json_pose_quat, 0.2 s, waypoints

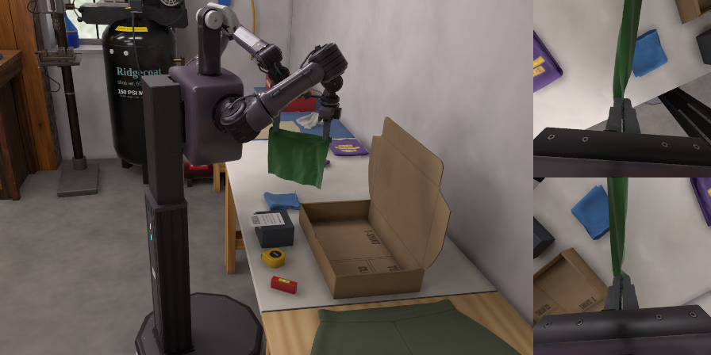R 491 -44 275, 0 1 -100, 72 70 0, 2. L 356 104 274, 0 0 -100, -75 -66 0, 2. Base. Camera -444 -1452 902, 40 81 -43, 90 -43 4
{"right": {"position": [0.491, -0.044, 0.275], "rotation": [0.002, -0.390, -0.921, -0.003], "gripper": 0.002}, "left": {"position": [0.356, 0.104, 0.274], "rotation": [0.001, 0.912, -0.410, 0.001], "gripper": 0.002}, "base": [0.000, 0.000, 0.000]}

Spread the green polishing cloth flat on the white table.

{"right": {"position": [0.491, -0.045, 0.281], "rotation": [-0.002, -0.398, -0.917, 0.002], "gripper": 0.001}, "left": {"position": [0.354, 0.103, 0.280], "rotation": [0.000, 0.914, -0.405, -0.001], "gripper": 0.001}}
